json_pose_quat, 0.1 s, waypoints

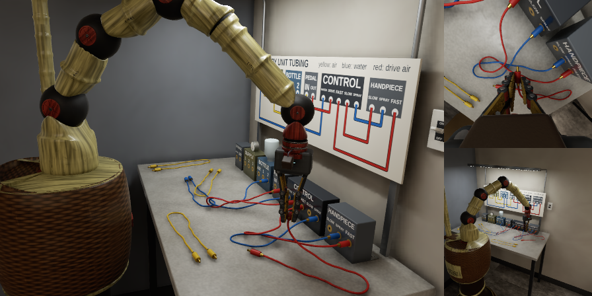R 589 -332 109, 0 0 -100, 78 -63 0, 13. Base. Camera 128 -1084 516, 32 91 -26, 94 -33 2
{"arm": {"position": [0.589, -0.332, 0.109], "rotation": [0.001, -0.903, -0.431, 0.002], "gripper": 0.013}, "base": [0.000, 0.000, 0.000]}

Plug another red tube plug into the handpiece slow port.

{"arm": {"position": [0.617, -0.338, 0.105], "rotation": [-0.001, -0.979, -0.202, -0.001], "gripper": 0.000}, "base": [0.000, 0.000, 0.001]}
